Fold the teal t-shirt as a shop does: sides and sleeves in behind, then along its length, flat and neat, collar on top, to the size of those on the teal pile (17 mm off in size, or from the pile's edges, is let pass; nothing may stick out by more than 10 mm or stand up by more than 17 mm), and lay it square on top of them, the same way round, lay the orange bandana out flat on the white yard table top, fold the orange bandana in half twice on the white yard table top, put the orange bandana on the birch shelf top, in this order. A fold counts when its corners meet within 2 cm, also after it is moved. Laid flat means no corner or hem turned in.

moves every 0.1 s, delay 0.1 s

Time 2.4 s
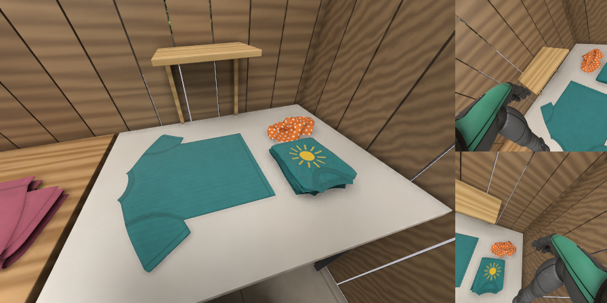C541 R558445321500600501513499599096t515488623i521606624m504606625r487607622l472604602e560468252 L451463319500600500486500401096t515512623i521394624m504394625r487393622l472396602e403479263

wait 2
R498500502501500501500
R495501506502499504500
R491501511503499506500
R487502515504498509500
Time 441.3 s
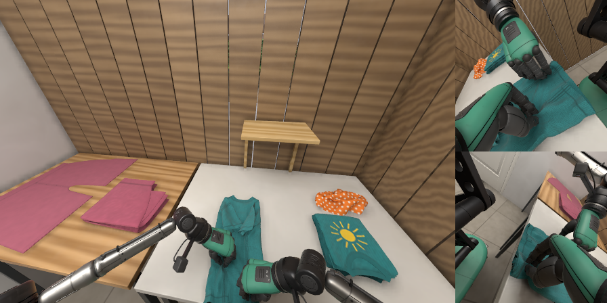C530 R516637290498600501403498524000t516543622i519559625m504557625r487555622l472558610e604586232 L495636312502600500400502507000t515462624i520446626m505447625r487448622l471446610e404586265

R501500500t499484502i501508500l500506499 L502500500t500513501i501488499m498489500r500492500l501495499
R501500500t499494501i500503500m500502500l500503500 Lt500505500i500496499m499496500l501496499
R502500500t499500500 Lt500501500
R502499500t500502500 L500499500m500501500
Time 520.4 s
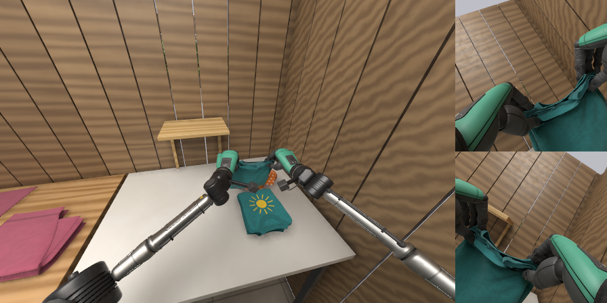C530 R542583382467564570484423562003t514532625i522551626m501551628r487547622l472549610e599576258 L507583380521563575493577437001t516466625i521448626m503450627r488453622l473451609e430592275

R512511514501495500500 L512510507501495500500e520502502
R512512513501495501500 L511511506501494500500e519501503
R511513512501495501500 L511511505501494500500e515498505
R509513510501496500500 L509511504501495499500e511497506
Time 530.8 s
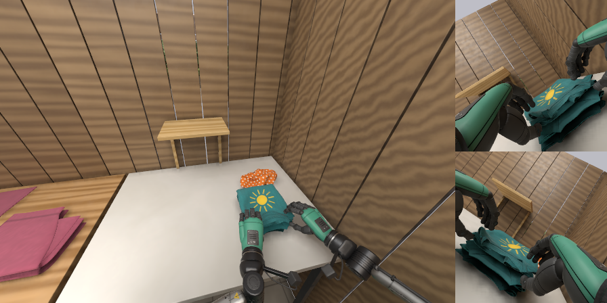C530 R559624344461568562470427561034t515521625i521570626m504570625r487571621l472572609e611579227 L523623337511568573497573432033t515477624i521429625m504430625r488429622l472427609e438605251

R503498490499500500500t500502500 L501498489
R503498489 L501498489499501500500
R504497489 L501498488
R504498488 L501498487499500500500
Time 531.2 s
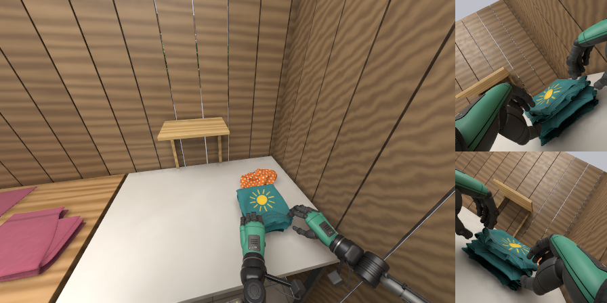C530 R561623339461569561469428562033t515522625i521570626m504570625r487571621l472572609e613577223 L524622333511569572496573431033t515477624i521429625m504430625r488429622l472427609e437605249

R504494489498499499500 L500494488498502500500
R504489491496499498500 L498489489496504501500e488498499
R503484493494500497500 L494485491494506502500
R503483494494500496500 L493485492493507503500
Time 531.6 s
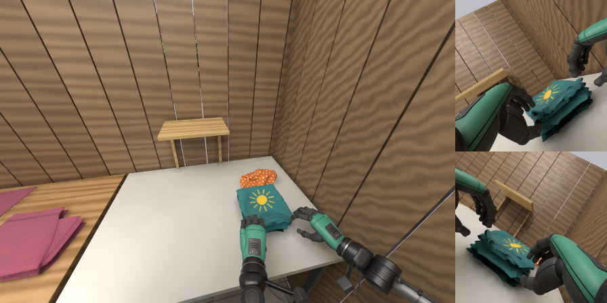C530 R562620335462572559468430564032t515523625i521570626m504570625r487571621l472572609e616573220 L523620328513571569493570429033t515477624i521429625m504430625r488429622l472427609e435606247

R502483496494499496500 L493485494493507502500
R502484498494499497500 L494485495494507502500
R501484500494499497500 L493485498494507502500
R501485501494499497500 L493485501494507502500
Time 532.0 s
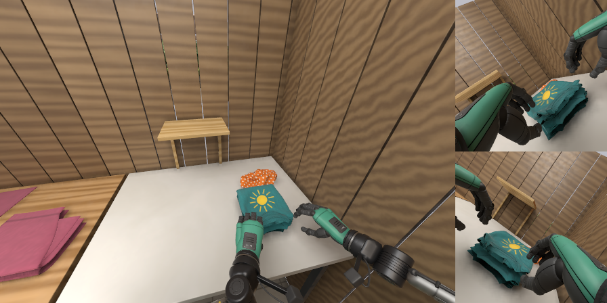C530 R563614334465578553464437569032t515523625i521570626m504570625r487571621l472572609e621564221 L521614325518578560484563424033t515477624i521429625m504430625r488429622l472427609e429604248

R500501501500500501500 L504504501502498499500
hold
R499500499500500500500
hold
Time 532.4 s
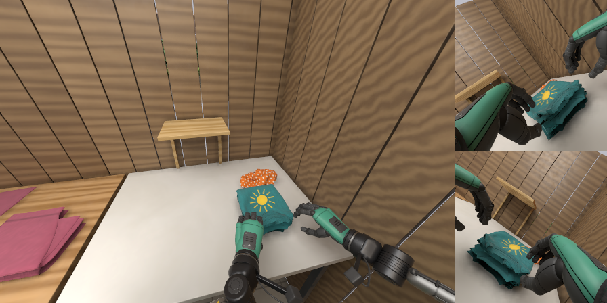C530 R563614334465577553465437569032t515523625i521570626m504570625r487571621l472572609e621564221 L521614325518577561484563424033t515477624i521429625m504430625r488429622l472427609e429604247

R500500500
hold
Re499502499
Re498505497
hold
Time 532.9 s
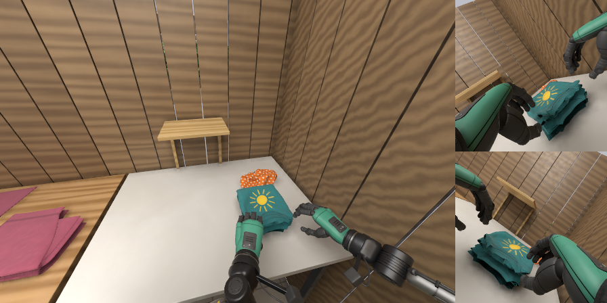C530 R563614334465578553464437569032t515523625i521570626m504570625r487571621l472572609e621564221 L521614325518577561484563424033t515477624i521429625m504430625r488429622l472427609e429604247

Re497506496
hold
Re496507496
Re497507496
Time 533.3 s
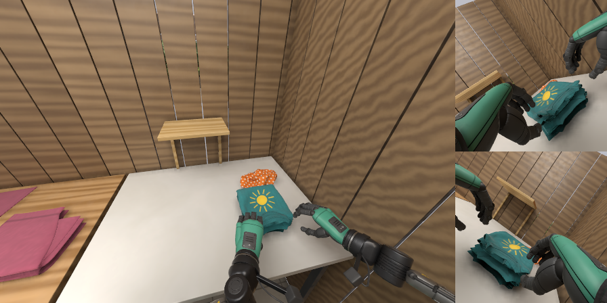C530 R563615334465578553464437569032t515523625i521570626m504570625r487571621l472572609e620566219 L521614325518577561484563424033t515477624i521429625m504430625r488429622l472427609e429604247

Re496508495
Re496508496
Re496508496
Re495509495
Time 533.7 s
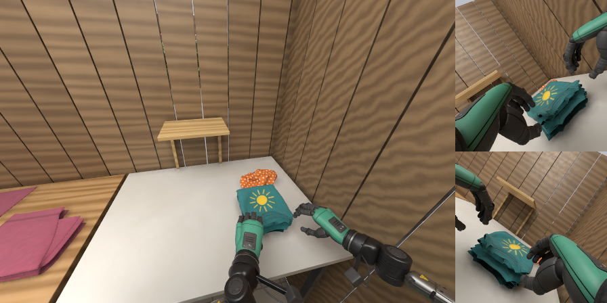C530 R563614334465577553465437569032t515523625i521570626m504570625r487571621l472572609e618569218 L521614325518577561484563424033t515477624i521429625m504430625r488429622l472427609e429604247

Re494510495
Re492512494
Re490515493
Re486519491
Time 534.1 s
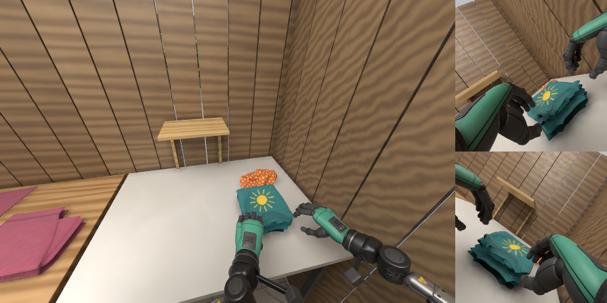C530 R563614334465577553465437569032t515523625i521570626m504570625r487571621l472572609e616573216 L521614325518577561484563424033t515477624i521429625m504430625r488429622l472427609e429604247

Re481524490
Re475529489
Re468534490
Re461536492
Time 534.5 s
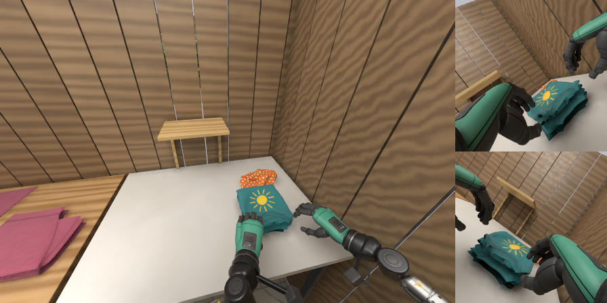C530 R563614334465577553465437569032t515523625i521570626m504570625r487571621l472572609e609583212 L521614325518577561484563424033t515477624i521429625m504430625r488429622l472427609e429604247

Re456535495
Re466523498
hold
hold
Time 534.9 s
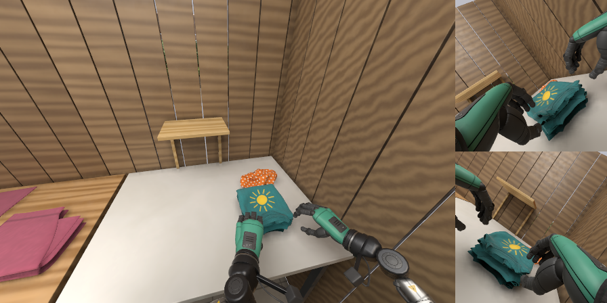C530 R563614333465577553465437569032t515523625i521570626m504570625r487571621l472572609e593595209 L521614325518577561484563424033t515477624i521429625m504430625r488429622l472427609e429604247

R501500500
hold
hold
R499498500499500500500 L498497501499502501500
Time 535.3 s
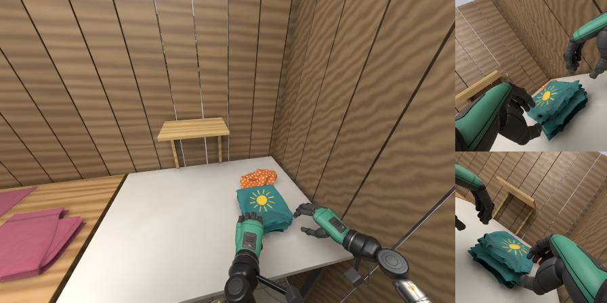C530 R563615334465577553465437569032t515523625i521570626m504570625r487571621l472572609e593596209 L521614325517577561484563424033t515477624i521429625m504430625r488429622l472427609e429604247

R499496500498501499500 L497494501499504501500
R499493500498501499500 L496488504498507502500e486494513
R498490501497502498500 L495484505497510502500
R498488501496502498500 L493482509496513503500
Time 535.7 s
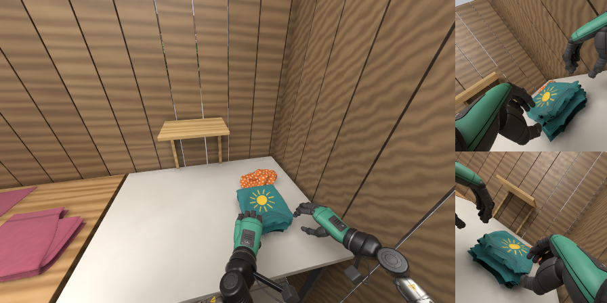C530 R563613333466579551465439571032t515523625i521570626m504570625r487571621l472572609e594595209 L520612326519578559479562424033t515477624i521429625m504430625r488429622l472427609e426603249

R498487501496502498500 L494483510496514503500
R499487500496502498500 L495485513496515503500
R499487500496502498500 L496487515496515503500
R500487500495503497500 L496489518496515504500
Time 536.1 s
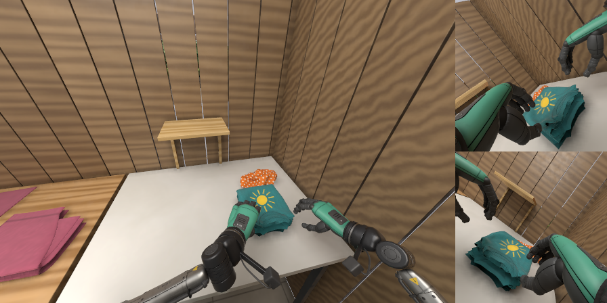C530 R562608334470582548465443575032t515523625i521570626m504570625r487571621l472572609e596594211 L519606329526582550463557427033t515477624i521429625m504430625r488429622l472427609e417597258

R500487500495503497500e497503507 L496491520495515504500
R500487500496502498500e494505507 L497492521495514503500
R501489500496502498500e493506507 L497494522496513502500
R501490500497502498500e493505506 L498496519497511502500
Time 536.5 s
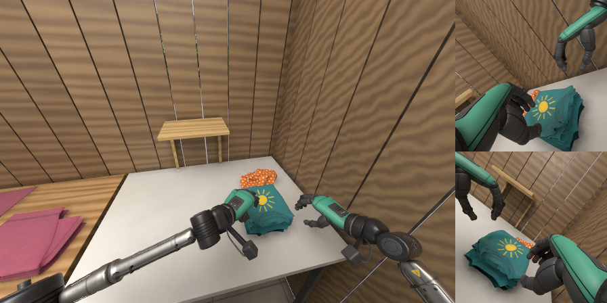C530 R562604333474586544466450580032t515523625i521570626m504570625r487571621l472572609e596594213 L517602337531587539445550433033t515477624i521429625m504430625r488429622l472427609e410587270

R501493499497502499500e492505505 L499498515497508502500
R501495499e494504503 L500499508498505501500
L500499503
hold
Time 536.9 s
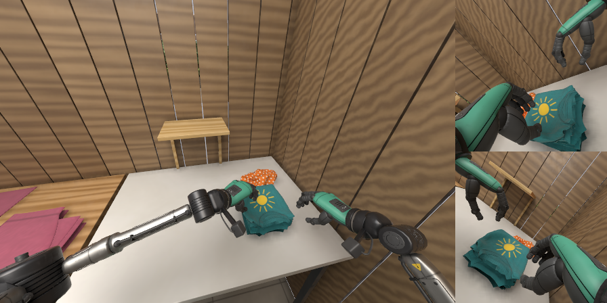C530 R563601333477588541467453582032t515523625i521570626m504570625r487571621l472572609e593596215 L517601343533589532436546439033t515477624i521429625m504430625r488429622l472427609e408580277

hold
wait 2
B504502500
B512507500
B522512499
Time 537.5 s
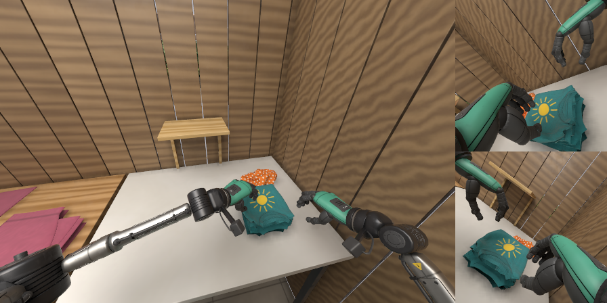C530 R563600333477588541467453582032t515523625i521570626m504570625r487571621l472572609e593596216 L517601343533589532436546439033t515477624i521429625m504430625r488429622l472427609e408580278

B529515499
B529515500
R499501502 B523512501
B512506500
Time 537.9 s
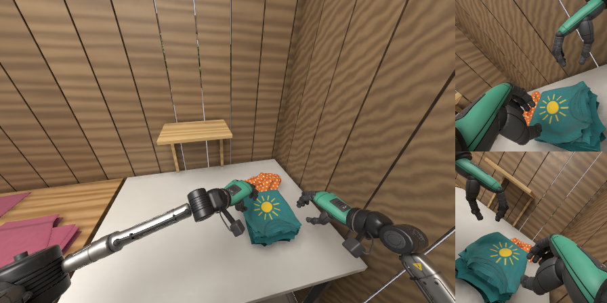C530 R563600333477588541467454582032t515523625i521570626m504570625r487571621l472572609e593596214 L517601342533589532436546439033t515477624i521429625m504430625r488429622l472427609e408580277

hold
hold
hold
hold
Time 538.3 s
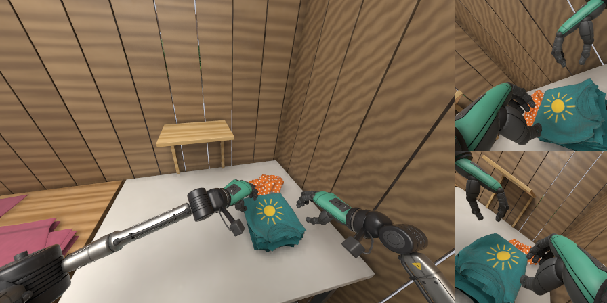C530 R563600333477588541467453582032t515523625i521570626m504570625r487571621l472572609e592596216 L517600343533589532436546439033t515477624i521429625m504430625r488429622l472427609e408580278

hold
hold
hold
hold
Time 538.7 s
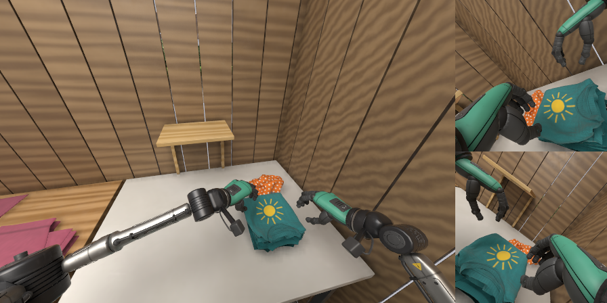C530 R563601333477588541467454582032t515523625i521570626m504570625r487571621l472572609e593596215 L517601342533589532436546439033t515477624i521429625m504430625r488429622l472427609e408580277

hold
hold
Lt502499501i500498501
Lt522490500i501487501m500490502r500497501
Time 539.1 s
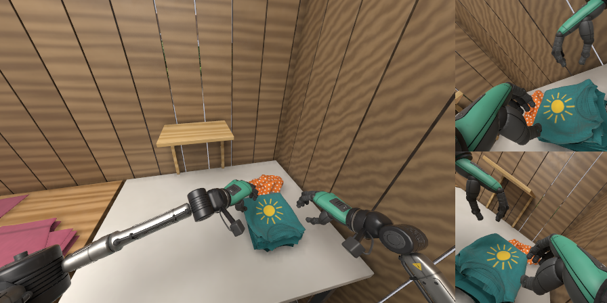C530 R563600333477588541467453582032t515523625i521570626m504570625r487571621l472572609e593596215 L517601343533589532436546439033t515477624i521429625m504430625r488429622l472427609e408580278

Lt544469489i503459495m499467503r499483502l498493500
Lt549450472i504444482m500436491r497459498l494480497
Lt528440458i505446473m500436481r495437480l490465488
Lt498446458i503470480m501458479r496447476l491463481
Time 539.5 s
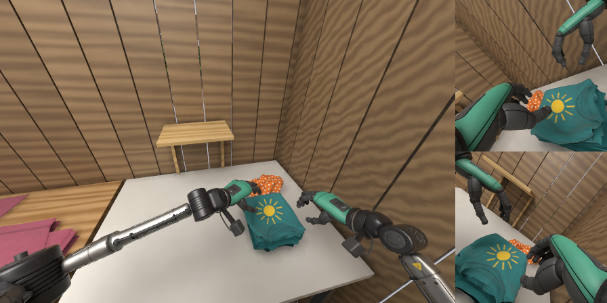C530 R563600333477588541467453582032t515523625i521570626m504570625r487571621l472572609e593596215 L517601343533589532436546439043t559450615i523390621m503395629r486410624l470419609e408580278

Lt486466473i501489491m501483487r498470480
Lt489485489i501494494m500491491r499489489
Lt494495497m500493493r500496495l498493493
R500499500 L500500500t497498500l499495495
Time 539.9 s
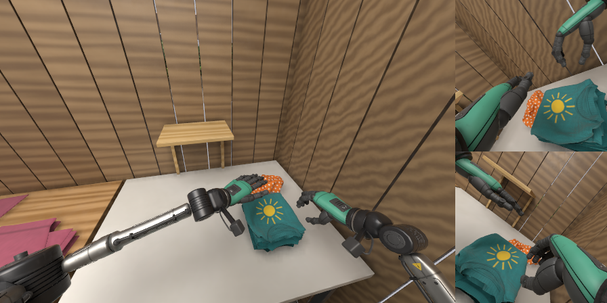C530 R563600333477588541467453582032t515523625i521570626m504570625r487571621l472572609e593596215 L517601343533589532436546439027t559397574i526360601m504352607r482357600l461382590e408580277

L500503500e502506498
R500499500e502505502 L500506500t499500501e503513496
R500499500e503509504 L500511500t501501501e503519496
Re504512505 L500513500e503521497
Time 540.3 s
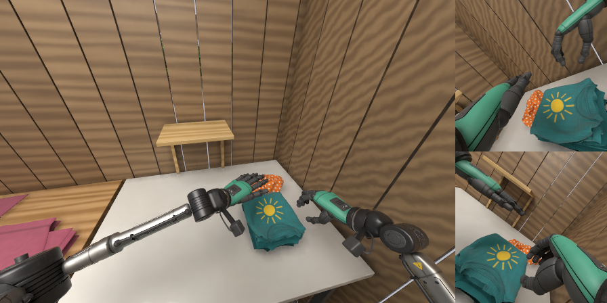C530 R563599333477588541467453582032t515523625i521570626m504570625r487571621l472572609e593596215 L517601343533589532436546439029t556396574i527356597m504347602r482355597l460377586e408581276

Re504515507 L500516500t499500500e503524498
R500498500e505517508 L500518500e503527498
Re506518509 L500519500e503529498
Re507519510 L500520500e503530499
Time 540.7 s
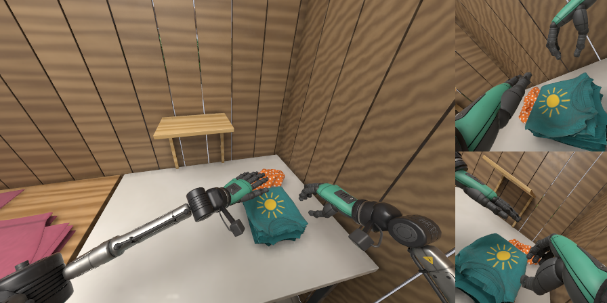C531 R562592330477588541467454582032t515523625i521570626m504570625r487571621l472572609e594595215 L516601340533589532436546439030t555396574i527356597m504347602r482355597l460377586e409584273

R500499500e507520511 L501521500e503531499
Re503523514 L500522500e503531499
Re495528516 L500521500e503530499
Re490530519 L500520499e503529500
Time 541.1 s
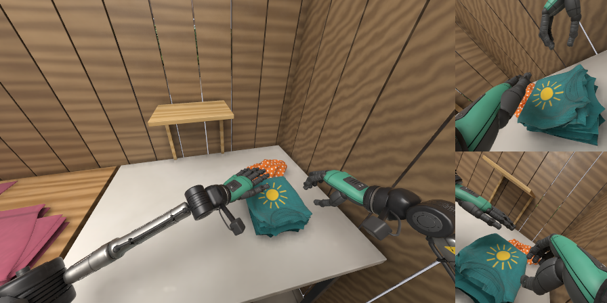C533 R562582327477588541467453582032t515523625i521570626m504570625r487571621l472572609e596593216 L516599337533589532436546439030t555396574i527356597m504347602r482355597l460377585e410586269

R500499500e488529520 L500518500e503527500
Re489525519 L500515500e503524500
R500500500e490521517 L500512500e503520499
Re492516514 L500510500e503517498
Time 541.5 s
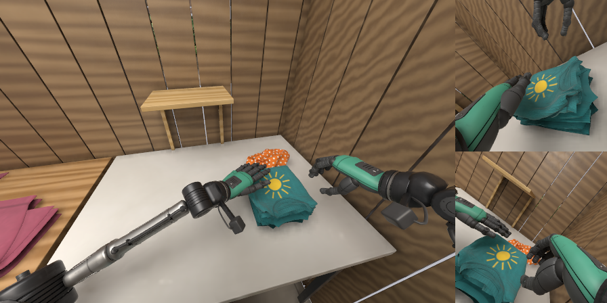C535 R561572323477588541467453582032t515523625i521570626m504570625r487571621l472572609e591594220 L515597333533589532436546439030t555396574i527356597m504347602r482355597l460377585e410587264

R500501500e494511510 L500507499e503513498
Re497506505 Le503508497
L500500500
hold
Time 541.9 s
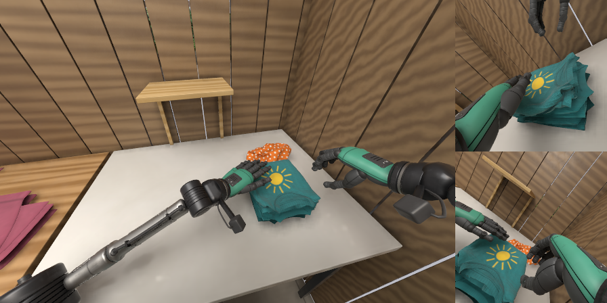C536 R561568321477588541467453582032t515523625i521570626m504570625r487571621l472572609e588595222 L515596331533589532436546439030t555396574i527356597m504347602r482355597l460377585e411588262

hold
hold
L504501502500501500500
R500500500 L510500506500502500500
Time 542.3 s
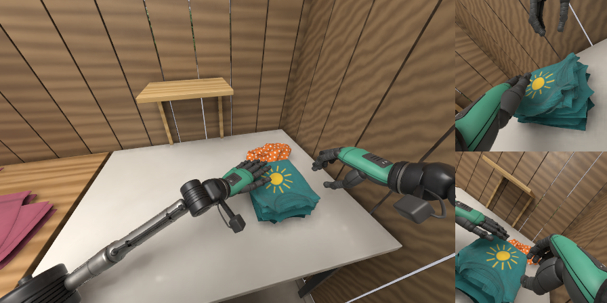C536 R561568321477588541467453582032t515523625i521570626m504570625r487571621l472572609e588595222 L515596331533589532436546439030t555396574i527356597m504347602r482355597l460377585e411588262

L516500510500503500500
L519501513500503500500
L523501515500504500500
L526501516500505499500
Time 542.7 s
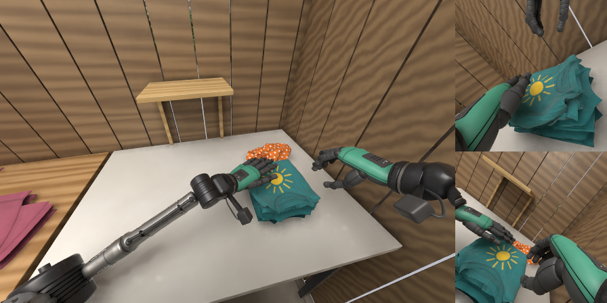C536 R561568321477588541467453582032t515523625i521570626m504570625r487571621l472572609e588595222 L522596335534589531434546441030t555396574i527356597m504347602r482355597l460377585e416588266

L526502516500506499500
L525503515500506499500
L523503512500506500500
L522504509501506500500
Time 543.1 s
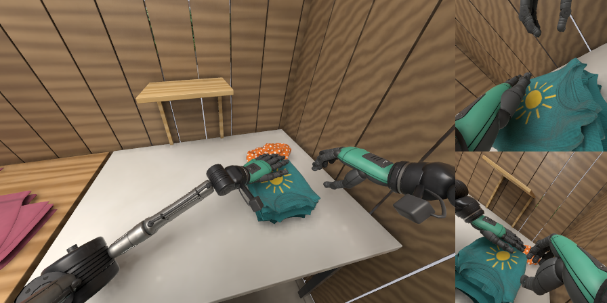C536 R561568321477588541467453582032t515523625i521570626m504570625r487571621l472572609e588595222 L532597341537589528429546447030t555396574i527356597m504347602r482355597l460377585e424586274

L520508506501506500500
L517512505500505499500
L514517503500505499500
L509520502500505499500
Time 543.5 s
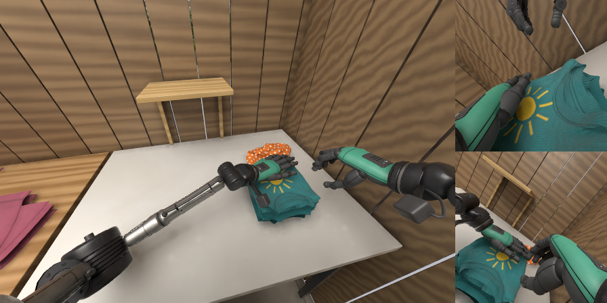C536 R561568321477588541467453582032t515523625i521570626m504570625r487571621l472572609e588595222 L540600344539589525425547453030t555396574i527356597m504347602r482355597l460377585e431584279

L505520501
L501516501500501500500
L500514499
L500512499
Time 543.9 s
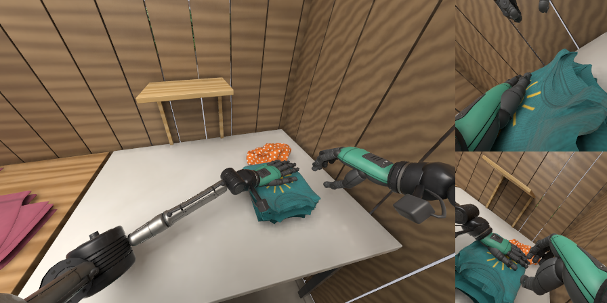C536 R561568321477588541467453582032t515523625i521570626m504570625r487571621l472572609e588595222 L542608344541588523423547456030t555396574i527356597m504347602r482355597l460377585e432584279

L500510499
L500509500
L499508500
L499508500i499501500r500500501
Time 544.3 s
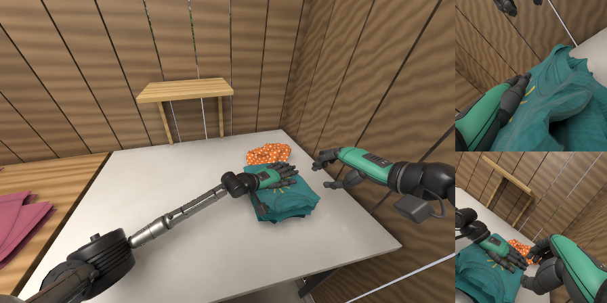C536 R561568321477588541467453582032t515523625i521570626m504570625r487571621l472572609e588595223 L543611345541588524424548456030t555396574i527356596m504346602r482355597l460377585e433585278

Lt501500501
hold
Lt501501501r500502502l499501501
Lt501501501m500501501
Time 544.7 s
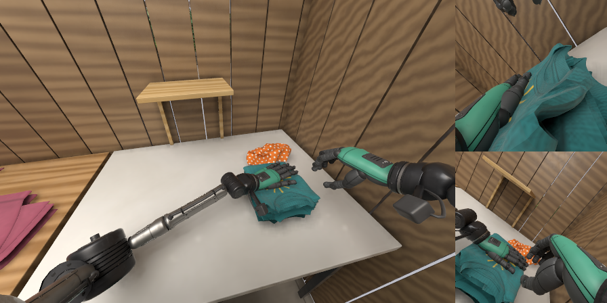C536 R561568321477588541467453582032t515523625i521570626m504570625r487571621l472572609e588595223 L542611345541588524424548456029t555396574i526357596m504346601r482354597l460377584e433585278

Li500500501
hold
hold
L499504500t500501502l500502502
L499500500499501501500i500501501
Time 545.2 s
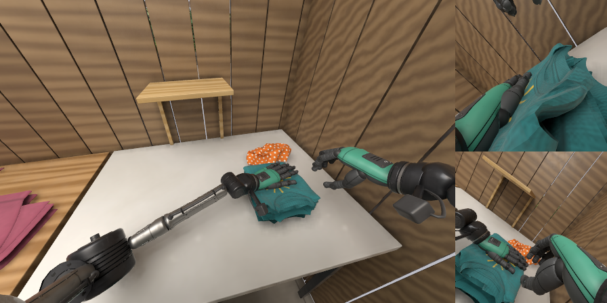C536 R561568321477588541467453582032t515523625i521570626m504570625r487571621l472572609e588595223 L542611345541588524424548456029t556396574i526356596m504347602r482355597l460377584e433585278

L499495501
L499490501500502501500t502501501
L500485500500502500500
L500482500500503500500t502501500
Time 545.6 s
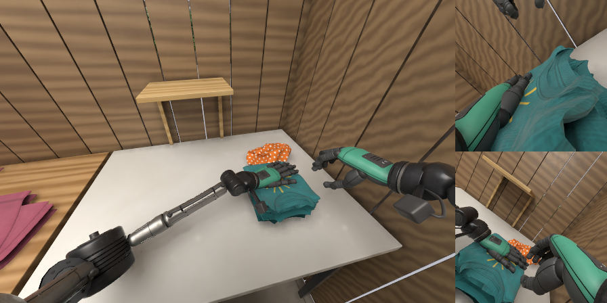C536 R561568321477588541467453582032t515523625i521570626m504570625r487571621l472572609e588595222 L542609344541588523423547457030t556397575i526357597m504347602r482356598l460378586e432584279

L500484499500503500500t501500499l500499499
L499487499500503500500t498499499r500499499
L498490495499503500500
L496490492499503500500
